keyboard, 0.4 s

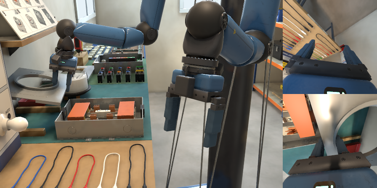R -321 338 1021, -22 98 0, -97 -22 -11, 40. L 88 273 505, -15 97 -19, 65 -5 -76, 94. Base. Camera 475, -1 35 94, 100 3 0

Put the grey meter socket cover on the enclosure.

R> d29 r36 w43 i4 q15 j2 x10
